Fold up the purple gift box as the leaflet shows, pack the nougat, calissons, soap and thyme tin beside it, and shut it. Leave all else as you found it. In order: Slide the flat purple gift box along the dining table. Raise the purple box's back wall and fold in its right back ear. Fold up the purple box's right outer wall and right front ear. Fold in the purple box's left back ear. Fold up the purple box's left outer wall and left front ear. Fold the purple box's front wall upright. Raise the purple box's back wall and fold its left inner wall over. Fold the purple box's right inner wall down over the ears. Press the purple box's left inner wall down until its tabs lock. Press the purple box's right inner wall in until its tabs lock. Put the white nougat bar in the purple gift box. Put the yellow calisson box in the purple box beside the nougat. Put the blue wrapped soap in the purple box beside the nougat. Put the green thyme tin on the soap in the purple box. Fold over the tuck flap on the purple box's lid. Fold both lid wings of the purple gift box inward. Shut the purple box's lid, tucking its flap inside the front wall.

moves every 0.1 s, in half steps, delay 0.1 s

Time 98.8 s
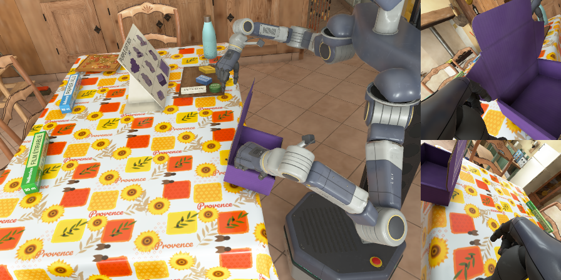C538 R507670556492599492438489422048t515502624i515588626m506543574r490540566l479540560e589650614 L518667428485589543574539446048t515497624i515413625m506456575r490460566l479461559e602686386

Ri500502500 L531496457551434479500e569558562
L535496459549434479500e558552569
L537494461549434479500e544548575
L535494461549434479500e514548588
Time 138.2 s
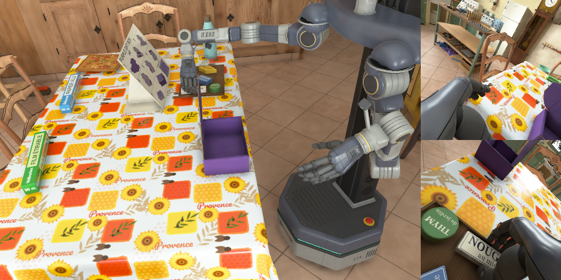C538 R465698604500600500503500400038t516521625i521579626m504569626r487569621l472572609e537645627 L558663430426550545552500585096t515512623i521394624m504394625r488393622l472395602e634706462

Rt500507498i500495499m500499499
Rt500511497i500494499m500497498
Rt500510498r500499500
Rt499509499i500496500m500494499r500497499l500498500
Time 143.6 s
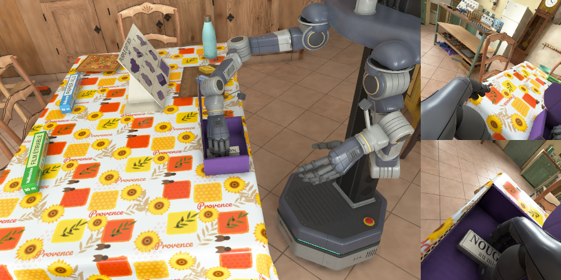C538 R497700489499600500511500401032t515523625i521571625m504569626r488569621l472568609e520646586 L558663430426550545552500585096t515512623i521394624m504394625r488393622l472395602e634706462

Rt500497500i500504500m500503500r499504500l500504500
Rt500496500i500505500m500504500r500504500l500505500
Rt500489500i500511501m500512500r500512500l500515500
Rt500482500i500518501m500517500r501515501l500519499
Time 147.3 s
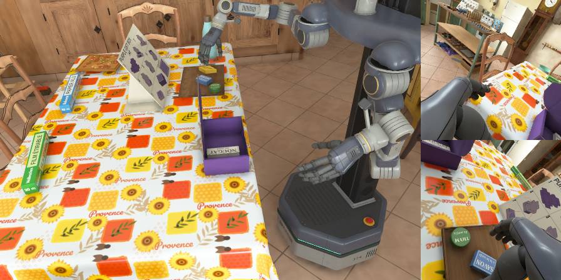C538 R490671629500600499429499430083t515498625i521596625m504596625r487597622l472597606e581636654 L558663431426550545552500585096t515512623i521394624m504394625r488393622l472395602e634706461

R466528609502520501500e478510495
R462560601502520501500e469522492
R475570574502514501500e477528493
R491564543
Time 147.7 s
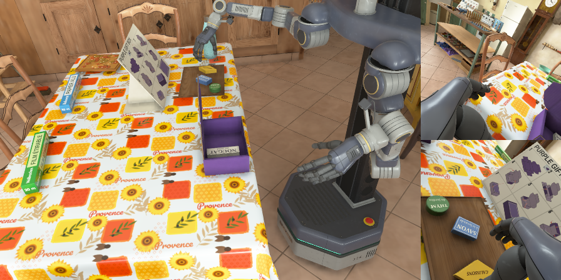C538 R482682651500600499420500440083t515498625i521596625m504596625r487597622l472597606e576640653 L558663431426550545552500585096t515512623i521394624m504394625r488393622l472395602e634706462

R500538519502502501500 L502500499
hold
R501498498
hold
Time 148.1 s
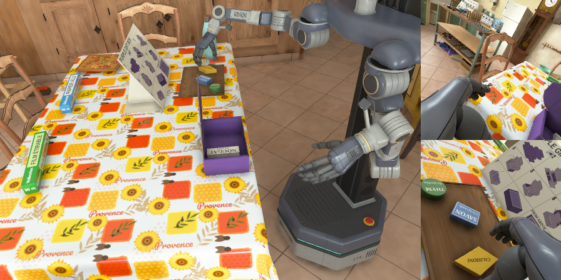C538 R482687653500600500420500440083t515498625i521596625m504596625r487597622l472597606e575643653 L558663431426550545552500585096t515512623i521394624m504394625r488393622l472395602e634706462

R501502498t500502500i500495500m500496500r500497500l500497501
R502524499t500504500i500494500m500495500r500496500l500496502
R503548497i500494500m500495500r500496500l500498501
R503550497t500503499i500494500m500495500r500496500l500494502
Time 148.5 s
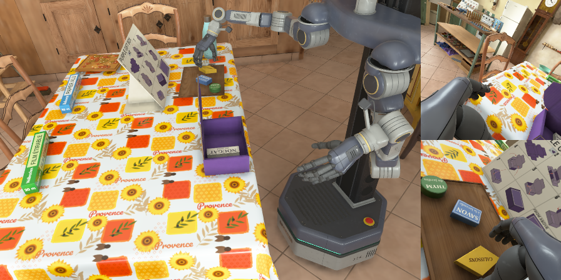C538 R482691653500600500420500440076t515501625i521591625m504592625r487593622l472594607e575644652 L558663431426550545552500585096t515512623i521394624m504394625r488393622l472395602e634706462

R501538498t500503499i500494500m500495500r500496500l501496501e499512498
R501520498t500504500i500494500m500495500r500496500l500496501e498502499
Rt500506500i500494500m500495500r500495500l500494500e498504499
Rt500506500i500495500m500495500r500495500l500494500
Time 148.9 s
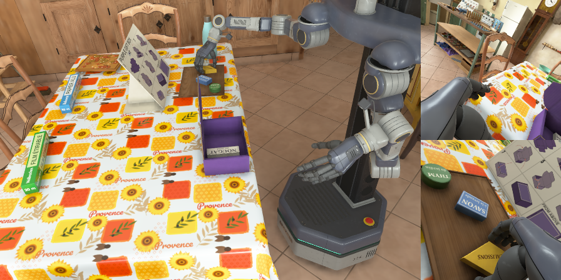C538 R482698653500600500420500440063t515506624i521583625m504585625r487588622l472587609e575648652 L558663431426550545552500585096t515512623i521394624m504394625r488393622l472395602e634706462

Rt500505500i500495500m500495500r500495500l500495500
Rt500505500i500495500m500495500r500495500l500494500
Rt500505500i500495500m500495500r500495500l500494500
Rt500505500i500495500m500495500r500495500l500494500
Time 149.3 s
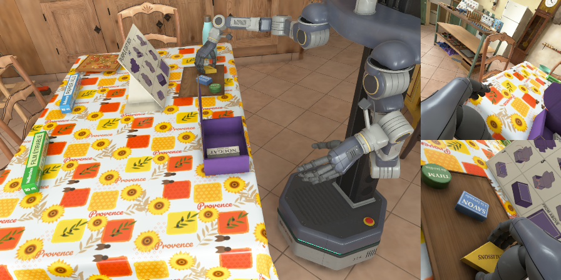C538 R482698653500600500420500440050t515513624i521576625m504579625r487581622l472579609e575648652 L558663431426550545552500585096t515512623i521394624m504394625r488393622l472395602e634706462

Rt500504500i500496500m500495500r500495500l500494500
Rt500499500i500501500m500495500r500495500l500494500
Rt500501500i501500500m501500500r500493500l500497500
Rt500506500i500498500m500500499r500494500
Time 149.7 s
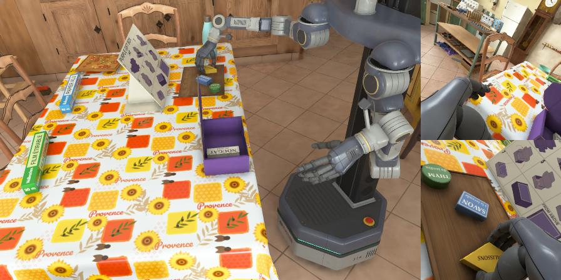C538 R482698653500600500420500440048t515512624i521576625m504575626r487575622l472572609e575648652 L558663431426550545552500585096t515512623i521394624m504394625r488393622l472395602e634706462

Rt500512499i500495499m500499499r500499500
Rt500513498i499494499m500498499r500497499
Rt500512499i500494499
R502496499t500512499i500493499m500496500l500499500
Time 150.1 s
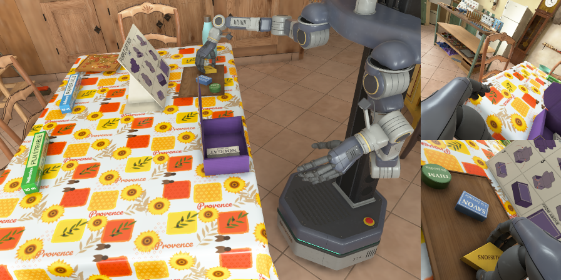C538 R482698653500600500420500440045t516515624i521575625m504575625r487574622l472572609e575648652 L558663431426550545552500585096t515512623i521394624m504394625r488393622l472395602e634706462

R502482499
R503462497
R504438487
R506416473e508456509
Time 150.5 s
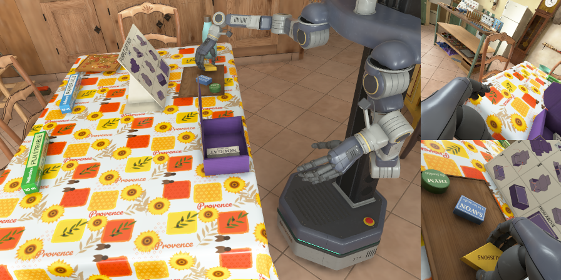C538 R482691652500600500420500440045t516515625i521574625m504574625r487573622l472571609e576645652 L558663431426550545552500585096t515512623i521394624m504394625r488393622l472395602e634706462

R518402447e522452511
R533400420e536454511
R536430402e535464509
R534468395e530482505
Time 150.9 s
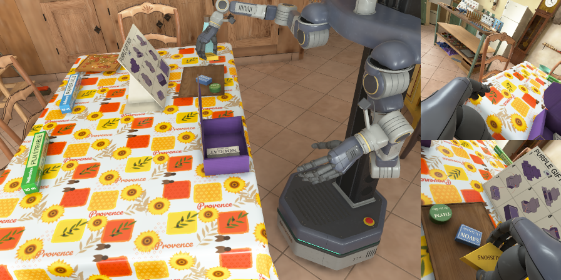C538 R488672636499600501420500441045t516515625i521574625m504574625r487573622l472571609e582635655 L558663431426550545552500585096t515512623i521394624m504394625r488393622l472395602e634706462

R530492388e516488503
R530498384e510488503
R531498378e500482500
R533496374e488478498
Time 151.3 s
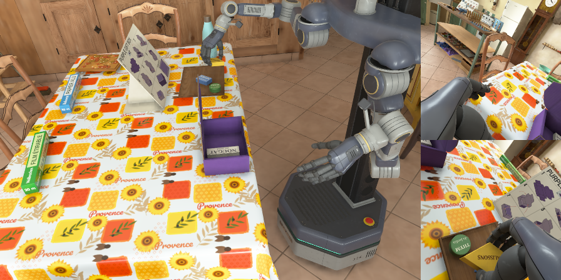C538 R494671610500600501420500441045t516515625i521574625m504574625r487573622l472571609e585632655 L558663431426550545552500585096t515512623i521394624m504394625r488393622l472395602e634706462

R530498369498502499500e472474496
R527498366e453468490
R525498365e438460483
R525498363e421456471
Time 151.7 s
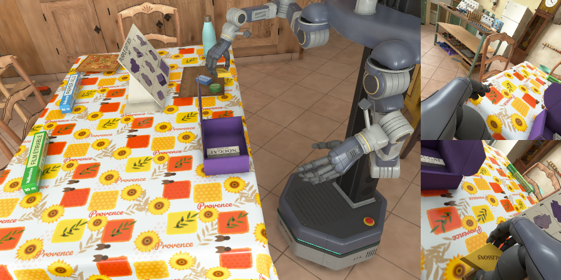C538 R500671581500600500419500441045t516515625i521574625m504574625r487573622l472571609e574624652 L558663430426550545552500585096t515512623i521394624m504394625r488393622l472395602e634706462

R523498365t499512498m500497499e408456459
R518498365e391484446
R511498368e381512432
R507500368e380522415
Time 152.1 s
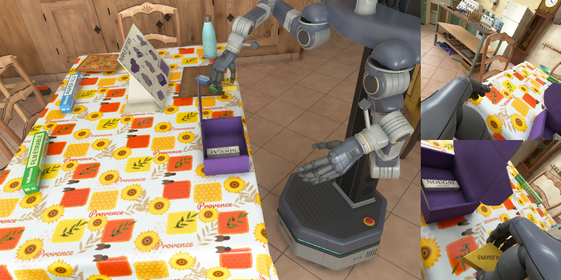C538 R503671551500600500419500441045t515515624i521574625m504574625r487573622l472571609e551620640 L558663430426550545552500585096t515512623i521394624m504394625r488393622l472395602e634706462

R499504366
R490510361
R486514370e419494375
R483518384
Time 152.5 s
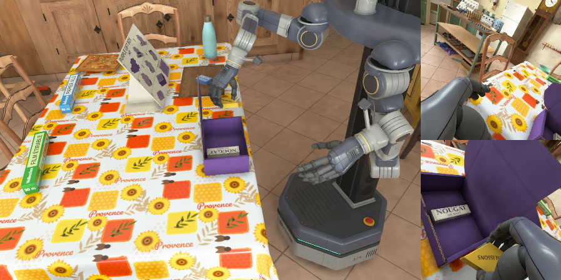C538 R501673521500600500419500441045t515515624i521574625m504574625r487573622l472571609e529621615 L558663430426550545552500585096t515512623i521394624m504394625r488393622l472395602e634706462

R483524411
R486530437
R491520468
R499506491
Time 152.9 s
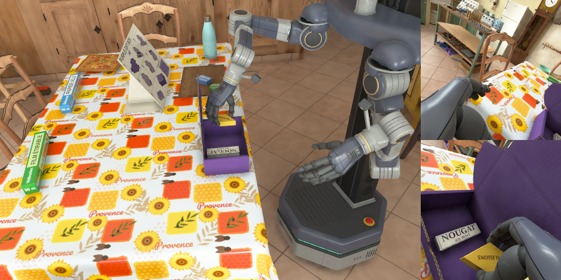C538 R498679506500600500419500441045t515515624i521574625m504574625r487573622l472571609e522624601 L558663430426550545552500585096t515512623i521394624m504394625r488393622l472395602e634706462

hold
hold
hold
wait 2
R501498504
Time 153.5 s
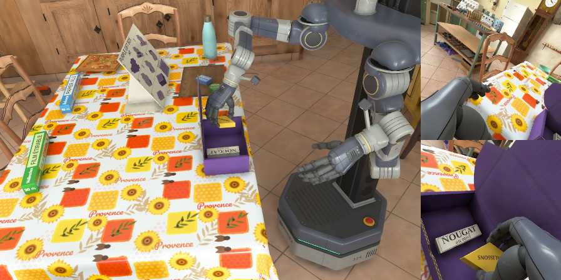C538 R498679506500600500419500441045t515515624i521574625m504574625r487573622l472571609e522624601 L558663430426550545552500585096t515512623i521394624m504394625r488393622l472395602e634706462

hold
hold
hold
R499524496e497510491
R499550491500498500500e495522490
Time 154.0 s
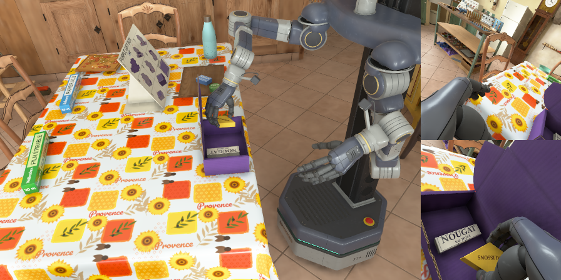C538 R498679506500600500419500441045t515515624i521574625m504574625r487573622l472571609e522625600 L558663430426550545552500585096t515512623i521394624m504394625r488393622l472395602e634706462

R500562494e495534490
R500566500t498512498r501498500e496536493
R501560502e497534495
R503548503e500528500
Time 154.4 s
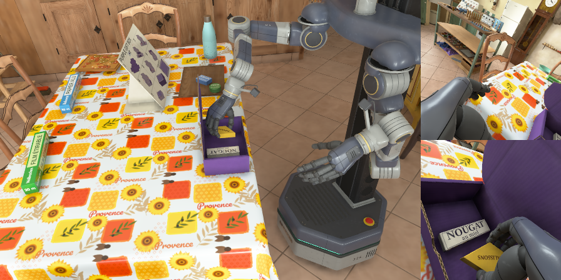C538 R497694505500600500420500441045t515515624i521574625m504574625r487574622l472571609e521632599 L558663430426550545552500585096t515512623i521394624m504394625r488393622l472395602e634706462

R502534501e499520496
R500520500
R502510501
hold
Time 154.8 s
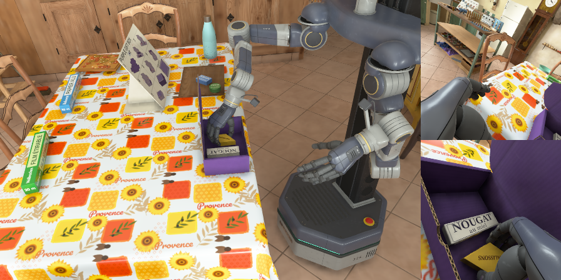C538 R497700504500600500420500441045t514514624i521574625m504574625r488574622l472571609e521635599 L558663430426550545552500585096t515512623i521394624m504394625r488393622l472395602e634706462

Rt501512499
hold
Rt501509499i500496499
Rt500503500i500499500m500499500r500499500
Rt500499500i500501500m500501500r500501500l500501500
Rt500498500i500502500m500502500r500503500l500503500
Rt500497500i500503500m500504500r500504500l500504500
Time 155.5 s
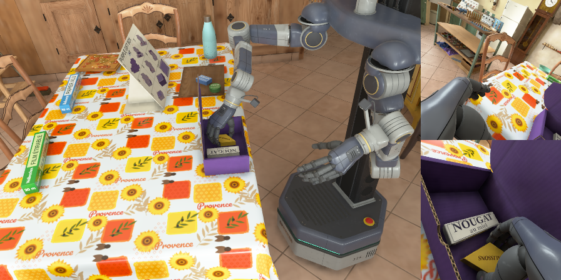C538 R497701504500600500420500441048t514512624i521575625m504575625r488575622l472572609e521636599 L558663430426550545552500585096t515512623i521394624m504394625r488393622l472395602e634706462

Rt500496500i500504500m500504500r500504500l500505500
Ri500507500m500507500r500508500l501510500
Rt501499500
hold
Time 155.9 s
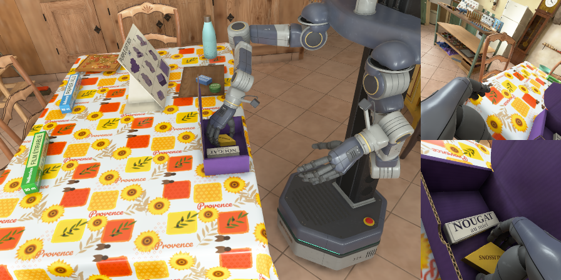C538 R497701505500600500420500441058t514509624i521582625m504582625r487583622l473582609e521636599 L558663430426550545552500585096t515512623i521394624m504394625r488393622l472395602e634706462

Rl500504500
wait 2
R502496501
R502484501
R502468501
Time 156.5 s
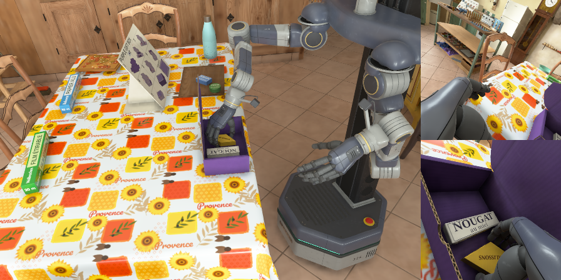C538 R497700505500600500420500441059t515509624i521583625m504583625r487585622l473586609e521635599 L558663430426550545552500585096t515512623i521394624m504394625r488393622l472395602e634706462

R502452501
R503438497e501460498
R507416492
R510406486
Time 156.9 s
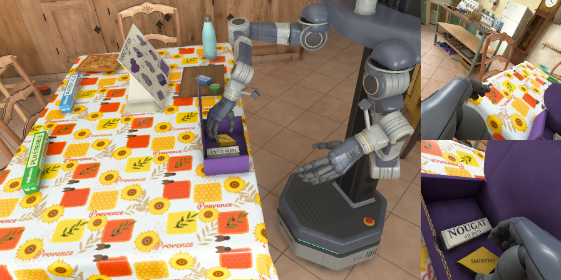C538 R498688504500600500419500441059t515509624i521583625m504583625r487585622l473586609e521627599 L558663430426550545552500585096t515512623i521394624m504394625r488393622l472395602e634706462

R509440490
R503480497
hold
hold
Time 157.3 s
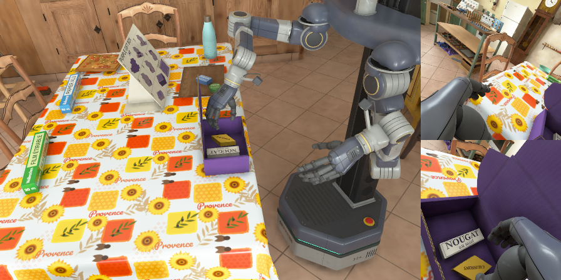C538 R499678502500600500420500441059t515509624i521583625m504583625r488585622l473586609e522624597 L558663430426550545552500585096t515512623i521394624m504394625r488393622l472395602e634706462

R501500502
hold
R509492532500510500500t500493500i500508500m500508500r500507499l500506499e507486523
R520482584500532500500t500484500i500517500m500516500r500515499l499513496e520472556
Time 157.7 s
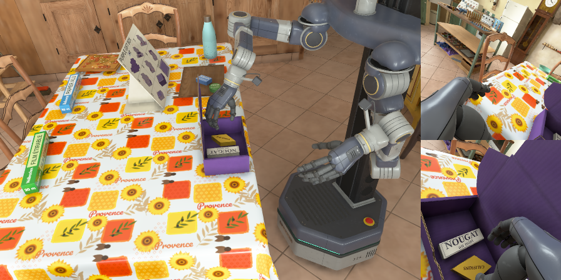C538 R499677505500600500418500443062t515508624i521585625m504585625r487586622l473589609e522623599 L558663430426550545552500585096t515512623i521394624m504394625r488393622l472395602e634706462

R524474618500546500500t500481499i500518500m500520500r500518500l500514494e532468579
R522474626500550500500t500486498m500515500
R514480626500550500500t500493499i500506499r500507500l500506497e537508576
R508486624501550498500r500504500e540520575
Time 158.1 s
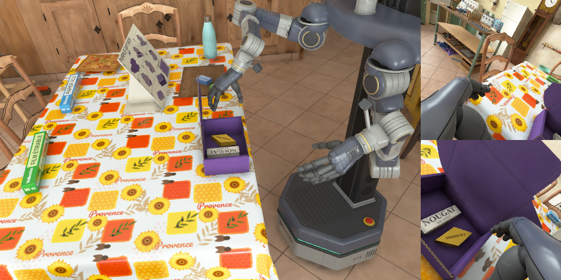C538 R504672531499600499403499476096t515488623i521604625m504606625r487605622l473601604e530619617 L559663430426550545552500585096t515512623i521394624m504394625r488393622l472395602e634706462

R499490625501546498500l499504498e545534572
R491494625502540499500
R482498626502536499500
R472500625502534501500
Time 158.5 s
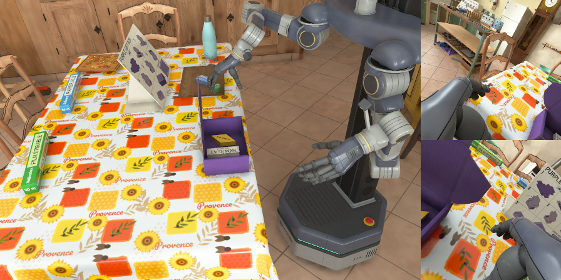C538 R501671559500600500400500508096t515488623i521605625m504606625r487607622l472604602e543625634 L558663430426550545552500585096t515512623i521394624m504394625r488393622l472395602e634706462

R462500624500534500500e572506560
R454500624500532500500e567502548
R450498621502532501500e554506535
R451498619502532501500e541506523
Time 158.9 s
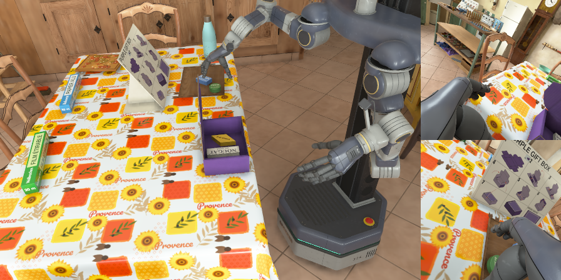C538 R491671586500600500406500533096t515488623i521605625m504607625r487607622l472604602e557627646 L558663430426550545552500585096t515512623i521394624m504394625r488393622l472395602e634706462

R452500615500532500500e531506516
R455502612500532500500e522506511
R458520609502530501500e518510510
R459550605501528502500e509526505
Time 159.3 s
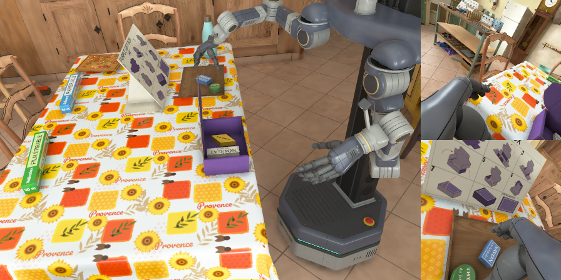C538 R481673612500600500416501555096t515488623i521605625m504607625r487607622l472604602e563628649 L558663430426550545552500585096t515512623i521394624m504394625r488393622l472395602e634706462

R472568585501522502500e510538507
R488568553500512500500e511536505
R499548525
R502520507
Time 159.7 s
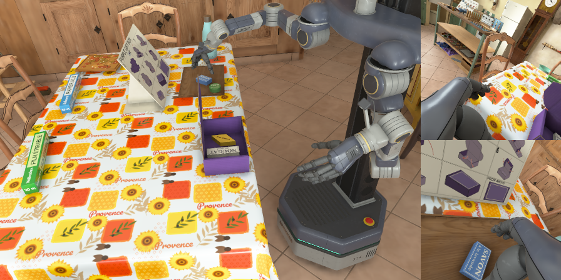C538 R477687625501600499423501563096t515488623i521605625m504607625r487607622l472604602e565636650 L558663431426550545552500585096t515512623i521394624m504394625r488393622l472395602e634706462

R502500501501500502500
hold
hold
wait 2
R503498497
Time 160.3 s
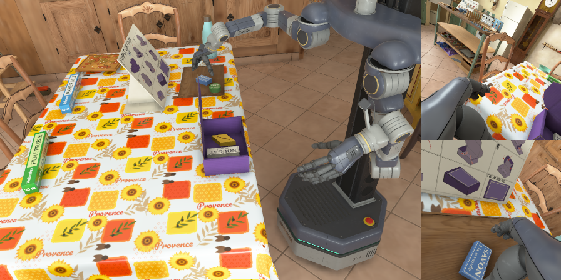C538 R477687625500600500423500563096t515488623i521605625m504607625r487607622l472604602e566636650 L558663431426550545552500585096t515512623i521394624m504394625r488393622l472395602e634706462

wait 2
R502498499
hold
R502502499t500504501i500496501m500496500r500495500l500497502
R501526498t500505501i500495501m500495500
